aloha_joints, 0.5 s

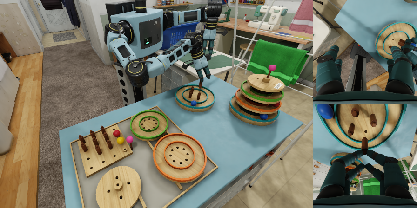R joints 65 27 -64 107 59 -88 -59, 493 -10 144, 31 26 -91, -64 77 0, 6, tips 19 -11 131, 19 11 131, -19 8 130, -19 -8 130. L joints 95 43 -79 111 -82 102 3, 425 137 223, 0 0 -100, 41 -91 0, 112, tips 19 66 131, 19 -66 131, -19 -66 131, -19 66 131. Torso joints 667. Base. Camera 728 -740 555, -48 61 -63, 80 60 -3
[1.653, 0.750, -1.382, 1.930, -1.430, 1.778, 0.048, 1.00, 0.019, 0.066, 0.131, 0.019, -0.066, 0.131, -0.019, -0.066, 0.131, -0.019, 0.066, 0.131, 1.127, 0.466, -1.120, 1.872, 1.024, -1.543, -1.036, 0.05, 0.019, -0.011, 0.131, 0.019, 0.011, 0.131, -0.019, 0.008, 0.130, -0.019, -0.008, 0.130, 0.667, 0.000, 0.000, 0.000]

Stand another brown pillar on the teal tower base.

[1.652, 0.751, -1.382, 1.930, -1.429, 1.778, 0.048, 1.00, 0.019, 0.066, 0.131, 0.019, -0.066, 0.131, -0.019, -0.066, 0.131, -0.019, 0.066, 0.131, 1.075, 0.457, -1.165, 1.839, 0.968, -1.467, -1.068, 0.00, 0.019, -0.009, 0.131, 0.019, 0.009, 0.130, -0.019, 0.009, 0.131, -0.019, -0.009, 0.131, 0.667, 0.000, 0.000, 0.000]
